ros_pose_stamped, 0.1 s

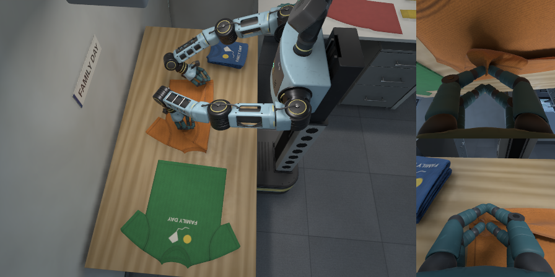R 427 -172 834, -78 -3 -62, -4 100 0, 0, tips 19 -3 131, 19 6 132, -19 8 129, -19 -8 129. L 484 118 842, -51 19 -84, -34 -94 0, 0, tips 19 9 129, 19 -6 128, -19 -5 127, -19 4 127. Base. Camera 353 767 2039, 3 -44 -90, -100 -6 0
right_pose: {position: {x: 0.4267, y: -0.1719, z: 0.8338}, orientation: {x: 0.015, y: -0.901, z: 0.009, w: 0.434}}
right_gripper: {position: 0.0000}
right_thumb: {thumb_x: 0.0186, thumb_y: -0.0034, thumb_z: 0.1306}
right_index: {index_x: 0.0186, index_y: 0.0057, index_z: 0.1320}
right_middle: {middle_x: -0.0186, middle_y: 0.0081, middle_z: 0.1290}
right_ring: {ring_x: -0.0186, ring_y: -0.0076, ring_z: 0.1291}
left_pose: {position: {x: 0.4836, y: 0.1180, z: 0.8420}, orientation: {x: -0.945, y: 0.167, z: 0.277, w: 0.050}}
left_gripper: {position: 0.0000}
left_thumb: {thumb_x: 0.0191, thumb_y: 0.0093, thumb_z: 0.1288}
left_index: {index_x: 0.0186, index_y: -0.0062, index_z: 0.1278}
left_middle: {middle_x: -0.0186, middle_y: -0.0053, middle_z: 0.1275}
left_ring: {ring_x: -0.0186, ring_y: 0.0044, ring_z: 0.1272}
base: {forward: 0.0000, left: 0.0000, turn_left: 0.000}

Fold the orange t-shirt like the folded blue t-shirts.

right_pose: {position: {x: 0.4148, y: -0.1719, z: 0.8415}, orientation: {x: 0.016, y: -0.910, z: 0.008, w: 0.414}}
right_thumb: {thumb_x: 0.0186, thumb_y: 0.0211, thumb_z: 0.1138}
right_index: {index_x: 0.0186, index_y: -0.0319, index_z: 0.1023}
right_middle: {middle_x: -0.0186, middle_y: -0.0233, middle_z: 0.1076}
right_ring: {ring_x: -0.0186, ring_y: 0.0238, ring_z: 0.1068}
left_pose: {position: {x: 0.4613, y: 0.1167, z: 0.8651}, orientation: {x: -0.953, y: 0.143, z: 0.266, w: 0.041}}
left_thumb: {thumb_x: 0.0185, thumb_y: -0.0113, thumb_z: 0.1170}
left_index: {index_x: 0.0186, index_y: 0.0218, index_z: 0.1088}
left_middle: {middle_x: -0.0186, middle_y: 0.0215, middle_z: 0.1085}
left_ring: {ring_x: -0.0186, ring_y: -0.0212, ring_z: 0.1091}
base: {forward: 0.0000, left: 0.0002, turn_left: 0.000}
